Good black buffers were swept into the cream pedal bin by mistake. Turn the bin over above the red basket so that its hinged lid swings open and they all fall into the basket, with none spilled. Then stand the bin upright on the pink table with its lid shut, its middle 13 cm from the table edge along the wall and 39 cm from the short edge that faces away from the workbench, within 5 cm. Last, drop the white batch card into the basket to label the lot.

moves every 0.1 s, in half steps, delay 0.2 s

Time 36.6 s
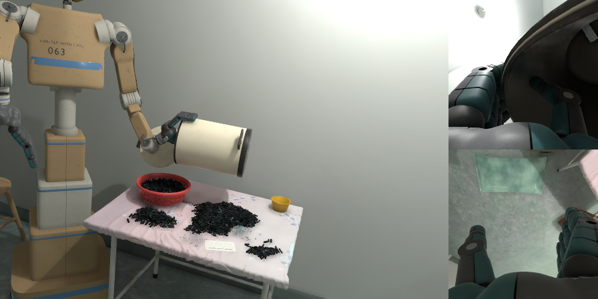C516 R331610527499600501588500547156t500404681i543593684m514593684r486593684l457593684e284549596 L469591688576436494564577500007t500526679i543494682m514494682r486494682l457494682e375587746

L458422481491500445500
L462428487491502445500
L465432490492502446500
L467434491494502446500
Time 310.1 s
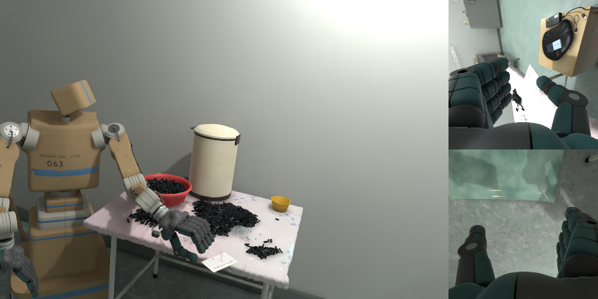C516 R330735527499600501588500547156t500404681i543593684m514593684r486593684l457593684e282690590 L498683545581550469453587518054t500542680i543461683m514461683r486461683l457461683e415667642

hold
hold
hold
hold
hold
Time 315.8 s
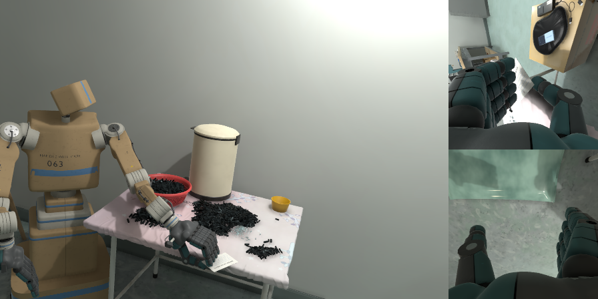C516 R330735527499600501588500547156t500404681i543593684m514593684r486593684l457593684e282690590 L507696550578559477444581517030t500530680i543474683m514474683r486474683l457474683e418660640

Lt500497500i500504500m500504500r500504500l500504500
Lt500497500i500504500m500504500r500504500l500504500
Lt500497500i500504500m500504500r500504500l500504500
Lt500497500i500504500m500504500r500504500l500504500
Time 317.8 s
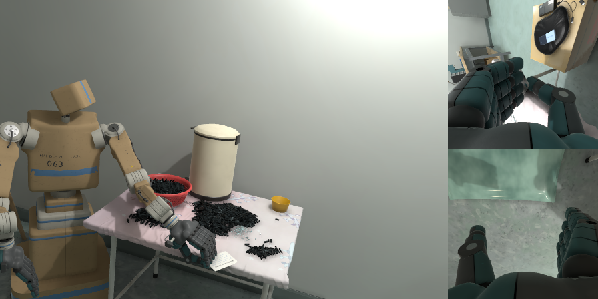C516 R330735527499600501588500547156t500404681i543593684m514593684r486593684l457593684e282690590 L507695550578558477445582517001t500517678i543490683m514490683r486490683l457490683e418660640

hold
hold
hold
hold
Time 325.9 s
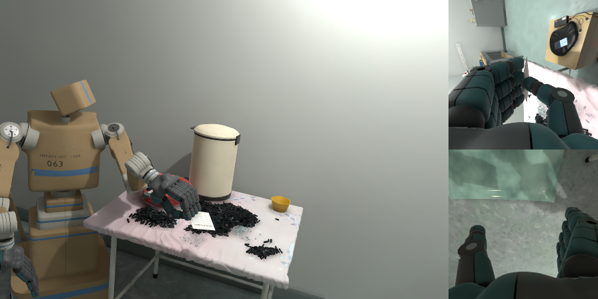C516 R330735527499600501588500547156t500404681i543593684m514593684r486593684l457593684e282690590 L485650550581550470453587517000t500513677i543492682m514492682r486492682l457492682e414660638

hold
hold
hold
hold
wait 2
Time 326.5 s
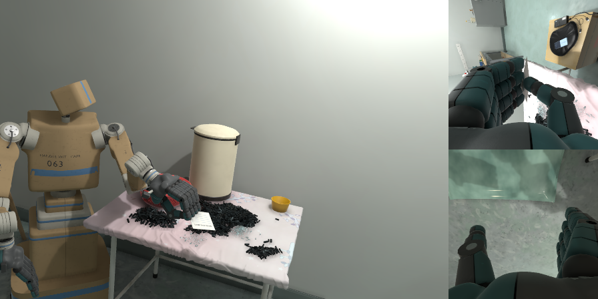C516 R330735527499600501588500547156t500404681i543593684m514593684r486593684l457593684e282690590 L485650550581550470453587517000t500513677i543492682m514492682r486492682l457492682e414660638

R499494502 L498494504
R499488502 L498488504t500490497m500511495r500511495
R500478500e506476496 L498476504e497474496
R500468500e507460499 L498466504e494460499
R499460502498500499500e509448500 L498458504e491450500
R498456504e508444502 L498456504e491444500
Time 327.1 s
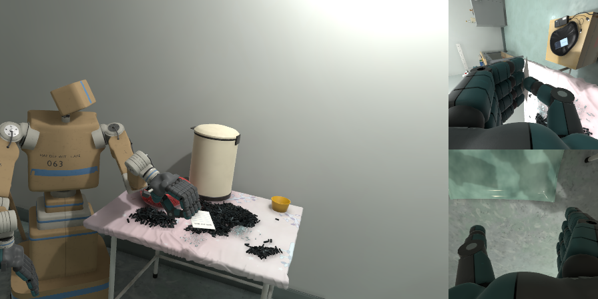C516 R330733527499600501588500547156t500404681i543593684m514593684r486593684l457593684e282688590 L485648550581550470453587517000t500513677i543492682m514492682r486492682l457492682e415659638

R499448502e508440497 L498448504e491438500
R499444502e509440495 L498444504e492438498
R499450502e508442497 L498452504e492442498
R499456502e507444499 L498458504e491446500
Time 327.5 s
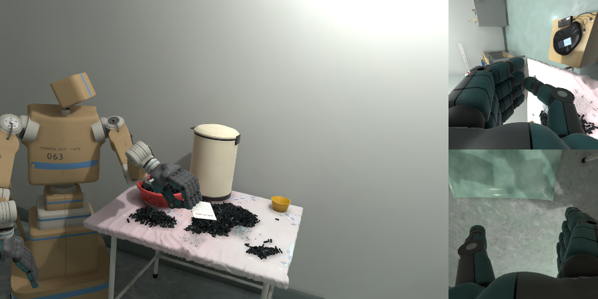C516 R330724527499600500588500547156t500404681i543593684m514593684r486593684l457593684e283678591 L485638551582549470453587517000t500513677i543492682m514492682r486492682l457492682e413648639

R497458501e507444499 L499458502e491446500
R497458501e507444499 L499458502e491446500
R498458504e509444500 L498456504e491444500
R498458504e509444500 L498458504e491446500
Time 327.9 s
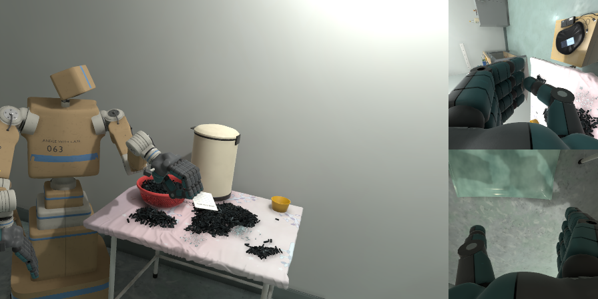C516 R330714527499600501588500547156t500404681i543593684m514593684r486593684l457593684e283667592 L485628550582550470453587517000t500513677i543492682m514492682r486492682l457492682e412636640

R499458502e510444498 L498458504e491446500
R499458502e510444498 L498458504e492446498
R498458504e510444498 L498456504e492444498
R498458504e510444498 L498458504e492444498
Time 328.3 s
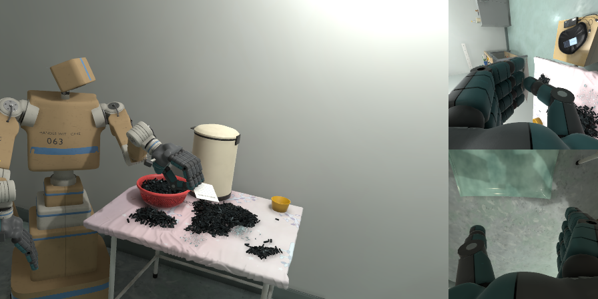C516 R330705527499600500588500547156t500404681i543593684m514593684r486593684l457593684e283657592 L485620550582550470453587517000t500513677i543492682m514492682r486492682l457492682e411626640

R498460504e510444498 L498462504e492446498
R501458503e511442496 L498458504e492444498
R499458502e511442496 L496456503e492442498
R498456504e509442495 L496456503e493442497
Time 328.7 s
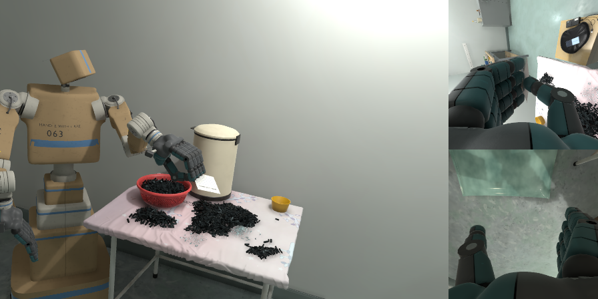C516 R330698527499600501588500547156t500404681i543593684m514593684r486593684l457593684e284647593 L485612551582550470453587517000t500513677i543492682m514492682r486492682l457492682e410616641

R498456504e509442495 L498458504e493442497
R498456504e509442495 L498458504t500491498l500511495e495442497
R498458504e509442495 L498458504e493442497
R498458504e509442495 L498458504e493442497
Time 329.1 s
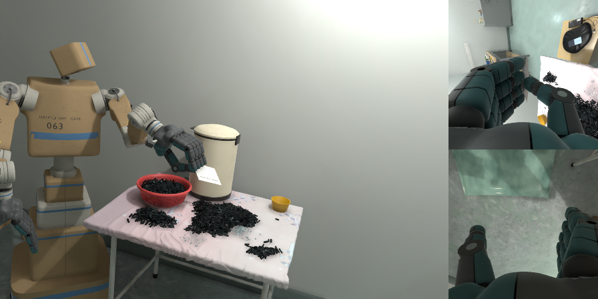C516 R330688527499600501588500547156t500404681i543593684m514593684r486593684l457593684e284637594 L485602550582550470453587517000t500513677i543492682m514492682r486492682l457492682e409605642

R498456504500500500500e510440493 L498458504e495442497
R498456504e510440493 L497458505e495440497
R499456502e510438493 L497456505e493438497
R496458503e510438493 L498456504e494438495
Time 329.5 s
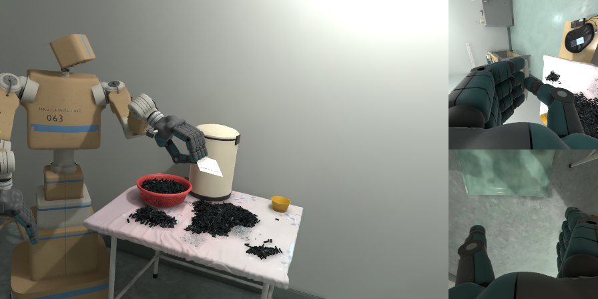C516 R330679527499600501588500547156t500404681i543593684m514593684r486593684l457593684e284627594 L485594550581550470453587517000t500514678i543492682m514492682r486492682l457492682e408595642

R496462503e511440496 L498462504e493442497
R498472504e511448496 L498474504e495452497
R498482504500500500500e511462494 L498484504e495466496
hold
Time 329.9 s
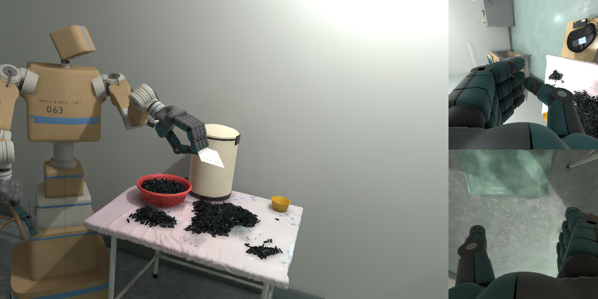C516 R330671527499600501588500547156t500404681i543593684m514593684r486593684l457593684e284616595 L485585550581550470453587517000t500514678i543493682m514492682r486492682l457493682e408585643

R498494504
hold
hold
hold
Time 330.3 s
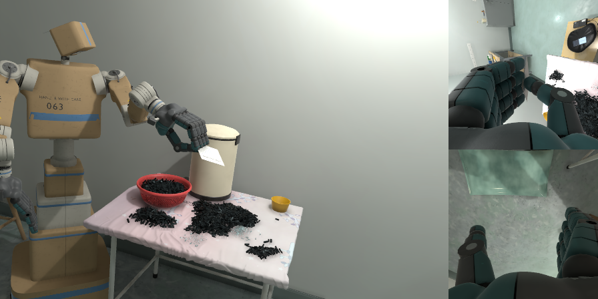C516 R330670527499600501588500547156t500404681i543593684m514593684r486593684l457593684e284614595 L485585550581550470453587517000t500514678i543493682m514492682r486492682l457493682e407583643

hold
hold
hold
hold
hold
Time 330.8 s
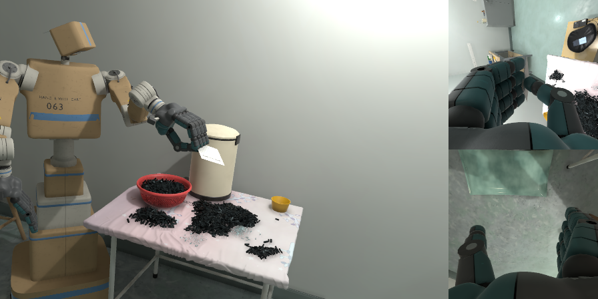C516 R330669527499600501588500547156t500404681i543593684m514593684r486593684l457593684e284614595 L485584550581550470453587517000t500514678i543493682m514492682r486492682l457493682e407583643

hold
hold
hold
hold
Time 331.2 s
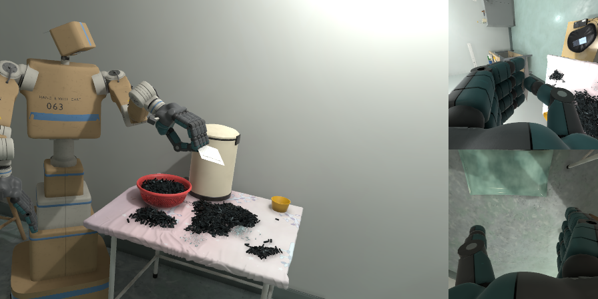C516 R330669527499600501588500547156t500404681i543593684m514593684r486593684l457593684e284614595 L485584550581550470453587517000t500514678i543493682m514492682r486492682l457493682e407583643

hold
hold
L490516526502496501500
L484538548504490502500
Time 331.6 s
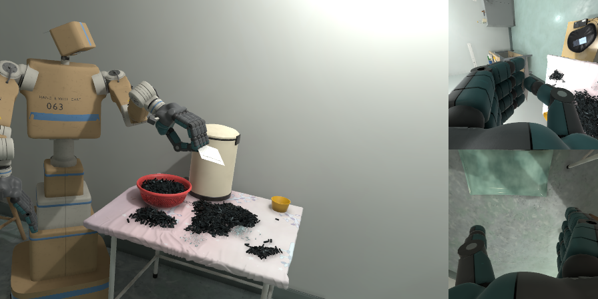C516 R330669527499600501588500547156t500404681i543593684m514593684r486593684l457593684e284614595 L485584550581550470453587517000t500514678i543493682m514492682r486492682l457493682e407583643

L480548557504488502500
L478546561501488503500
L476548566503486504500
L476548570503484504500
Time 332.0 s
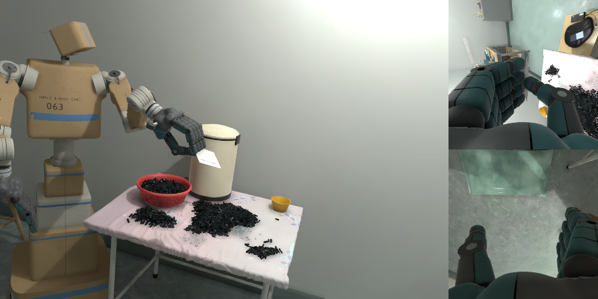C516 R330669527499600501588500547156t500404681i543593684m514593684r486593684l457593684e284614595 L483591558582551475451586516000t500514678i543493682m514492682r486492682l457493682e407592646

L472548575502484505500
L470548579502484505500
L469548585502484505500
L467548589502482505500m500511494r500511494
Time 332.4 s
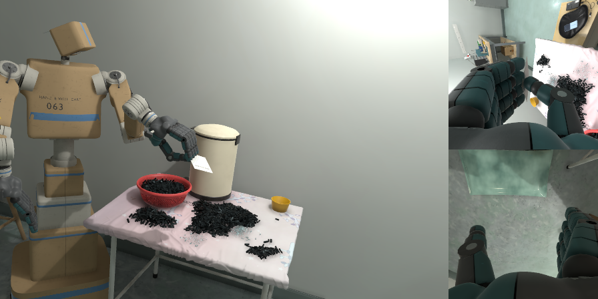C516 R330669527499600501588500547156t500404681i543593684m514593684r486593684l457593684e284614595 L477602573583554484447584511000t500514678i543493682m514492682r486492682l457493682e404607653

L467546590502482505500
L465546590501482507500
L464546591501484507500
L464544591502484505500
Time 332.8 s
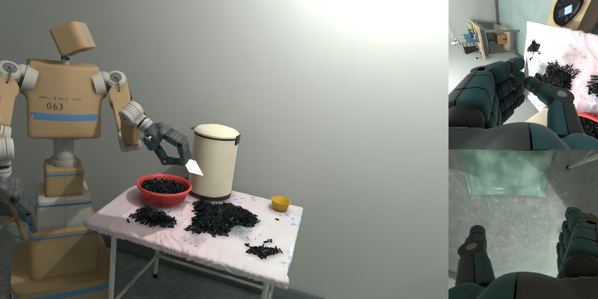C516 R330669527499600501588500547156t500404681i543593684m514593684r486593684l457593684e284613595 L470613592582557493443582505000t500514678i543493682m514493682r486493682l457493682e399621662

L464544591502484505500
L465544590501484507500
L466546592501484507500
L467544590499486506500
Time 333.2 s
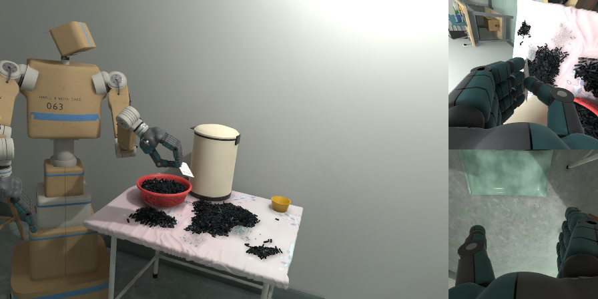C516 R330669527499600501588500547156t500404681i543593684m514593684r486593684l457593684e284613595 L463622609580560501440580499000t500514678i543493682m514493682r486493682l457493682e392633673

L467544590499486506500
L467544589499486506500
L468546587499486506500
L467546584499486506500
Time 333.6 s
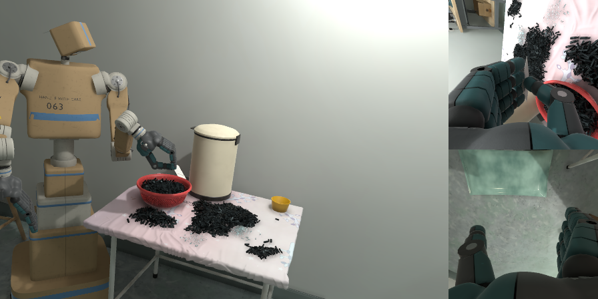C516 R330669527499600501588500547156t500404681i543593684m514593684r486593684l457593684e285613595 L455633631576564508437577491000t500514678i543493682m514493682r486493682l457493682e384643685

L469548580501486507500
L471548577500488509500
L472548569498488508500
L476550561500488509500
